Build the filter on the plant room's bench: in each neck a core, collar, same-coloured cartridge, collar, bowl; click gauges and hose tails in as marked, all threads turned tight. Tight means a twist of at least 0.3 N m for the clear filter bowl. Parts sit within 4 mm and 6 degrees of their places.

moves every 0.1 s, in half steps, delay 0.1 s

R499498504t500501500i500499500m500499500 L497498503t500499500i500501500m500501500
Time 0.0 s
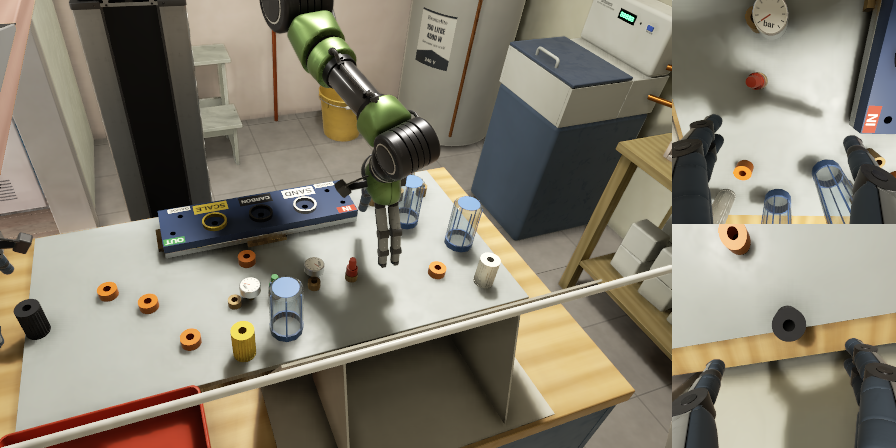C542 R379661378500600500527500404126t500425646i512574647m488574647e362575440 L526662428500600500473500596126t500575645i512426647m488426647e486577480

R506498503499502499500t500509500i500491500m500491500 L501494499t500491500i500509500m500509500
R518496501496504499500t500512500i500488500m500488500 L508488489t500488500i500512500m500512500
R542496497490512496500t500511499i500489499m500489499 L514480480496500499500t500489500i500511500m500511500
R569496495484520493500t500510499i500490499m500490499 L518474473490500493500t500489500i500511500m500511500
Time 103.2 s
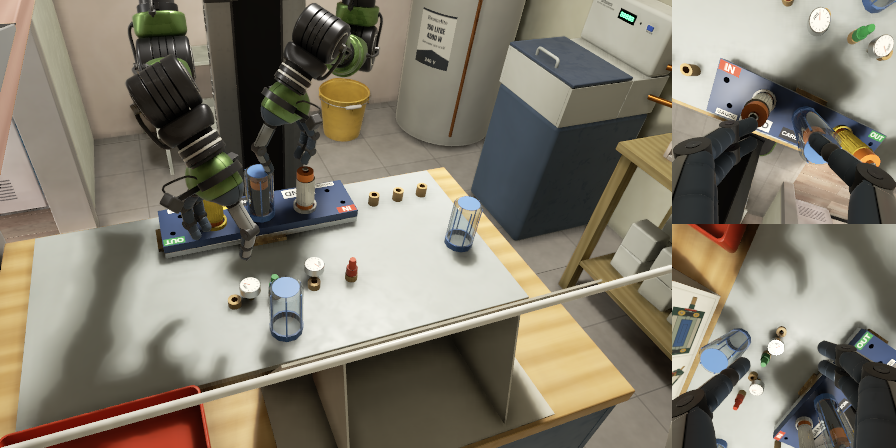C542 R463641396501600499416501554073t500454645i512545647m488545647e425613485 L483641451498600499423498436053t500534645i512463647m488464647e515621540

L455510500t500503501
L456510521t500506502
L462510538t500508502
L479510550t500508502
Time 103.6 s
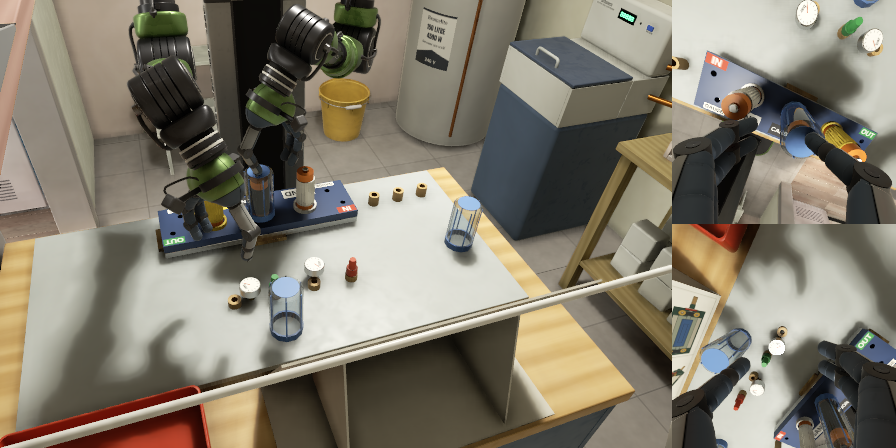C542 R464641396501600500416501554073t500454645i512545647m488545647e425613485 L476641450499600499424498435052t500532645i512463647m488464647e513621537

L495512554t500508501
L514512548
L529512539t500504500
L541512524
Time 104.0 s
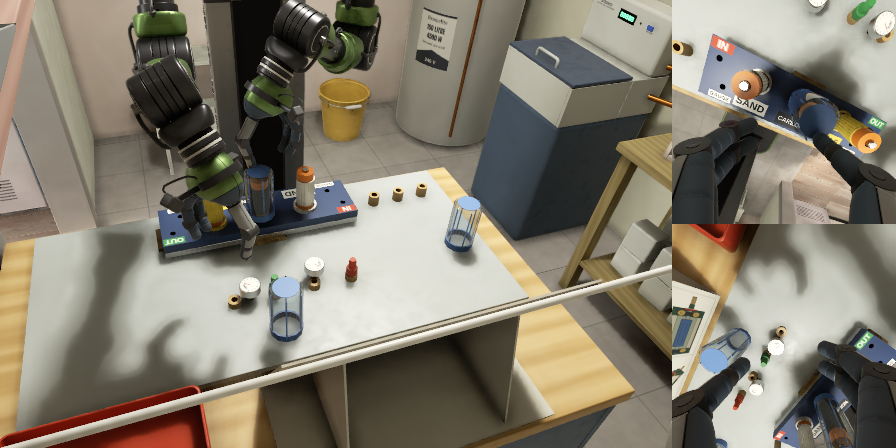C542 R463641396501600499416501554073t500454645i512545647m488545647e425613485 L476641457499600498424498435062t500542646i512463647m488464647e515622543

L547510507t500497500
L545510486t500494500
L538510470t500492500
L521510459t500491500
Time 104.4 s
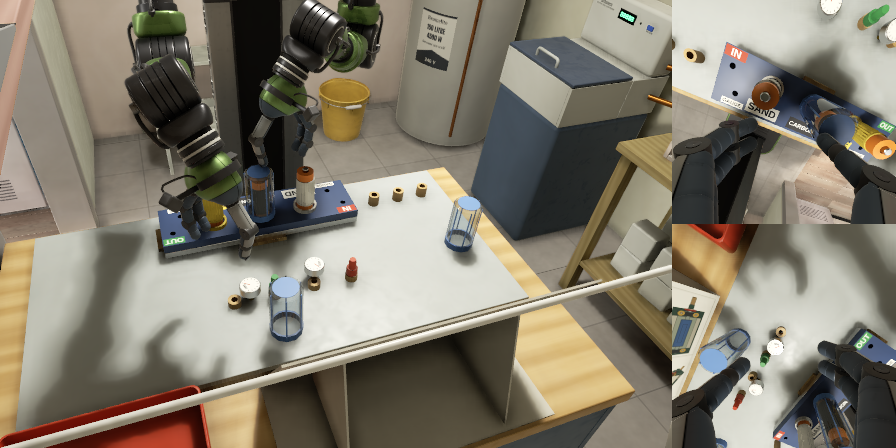C542 R463641397501600499416501554073t500454645i512545647m488545647e425613485 L482641458498600499423498436063t500544645i512463647m488464647e516622546

L505510455t500492500
L487510459t500493500
L472510469
L460510483t500498501
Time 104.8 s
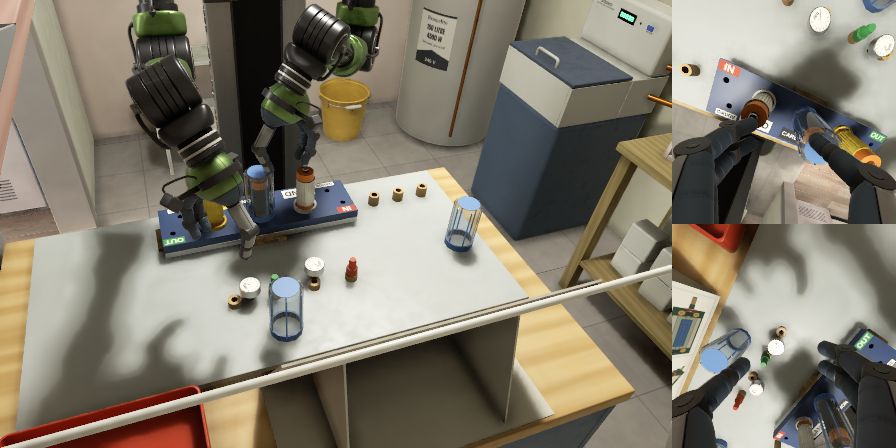C542 R463641396501600499416501554073t500454645i512545647m488545647e425613485 L483641451498600499423498436053t500534645i512463647m488464647e515621540

L455510500t500502502
L459510521t500506502
L469510537t500509502
L482502538t500510502
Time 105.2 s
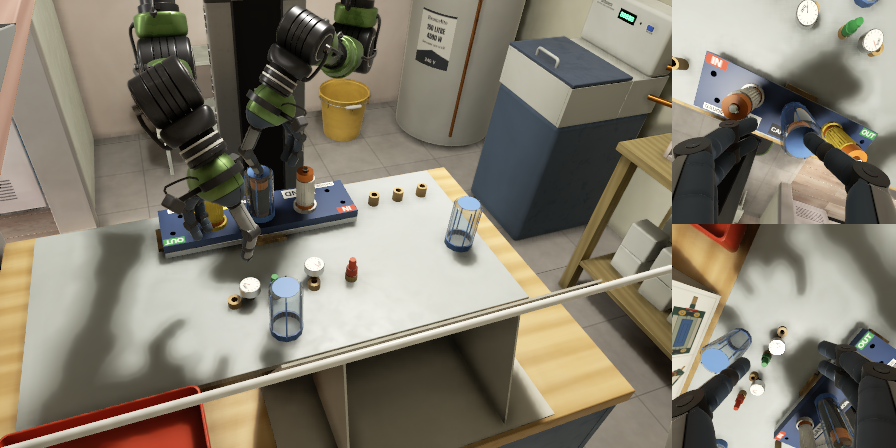C542 R464641396501600500416501554073t500454645i512545647m488545647e425613485 L476641451499600499424498435051t500532645i512463647m488464647e514621538

L492496531t500509502
L496494518t500507501
hold
Lt500500499
